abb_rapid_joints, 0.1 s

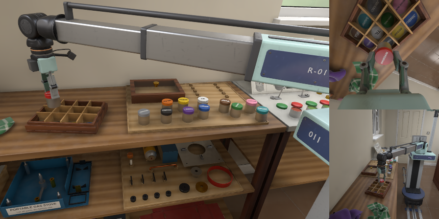R joints 33 91 242 249 0 -91 -64, 847 -518 140, 0 0 -100, -51 86 0, 45. Torso joints 675. Base. Camera 641 277 487, -23 -84 -49, -97 24 4
MoveAbsJ [33.0,91.3,242.1,248.8,-0.2,-91.4,-63.9], vmax, fine, tool0;
g_MoveTo 45.0;
Set_torso [675.3];
Set_base [0.0,0.0,0.0];

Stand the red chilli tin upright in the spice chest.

MoveAbsJ [31.2,90.1,261.0,267.6,-0.1,-90.0,-62.2], vmax, fine, tool0;
g_MoveTo 35.3;
